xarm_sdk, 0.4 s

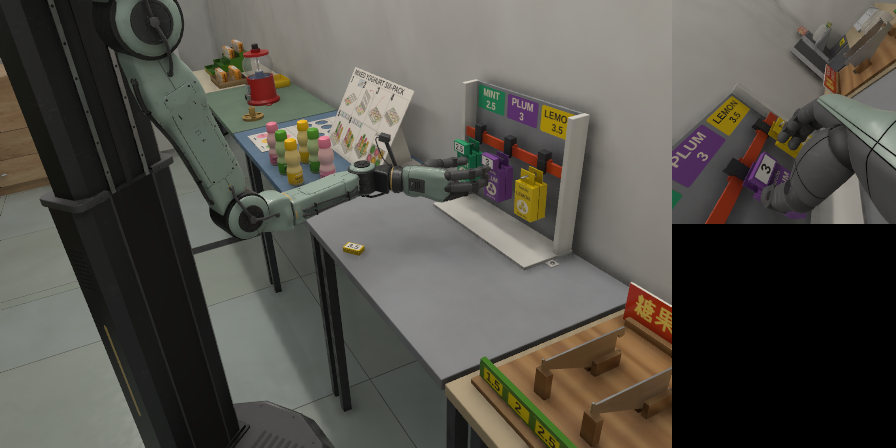R 493 510 187, 63 78 -2, 78 -63 -1, 66, tips 20 14 149, 31 99 150, 9 99 150, -13 48 80. Base. Camera 807 -652 715, -45 75 -48, 88 47 -10
arm.set_servo_cartesian([493.1, 509.6, 186.8, -149.7, -88.6, 20.6])
arm.set_gripper_position(486)
arm.move_thumb(19.8, 13.8, 148.8)
arm.move_index(30.5, 98.6, 150.0)
arm.move_middle(8.5, 99.0, 149.8)
arm.move_ring(-13.3, 48.4, 79.6)
base.move(0.0, 0.0, 0.0)

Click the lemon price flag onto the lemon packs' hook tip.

arm.set_servo_cartesian([428.9, 465.0, 156.0, -195.7, -70.3, 70.7])
arm.set_gripper_position(492)
arm.move_thumb(19.9, 13.7, 148.8)
arm.move_index(30.5, 99.1, 150.0)
arm.move_middle(8.5, 99.4, 149.9)
arm.move_ring(-13.3, 48.4, 79.8)
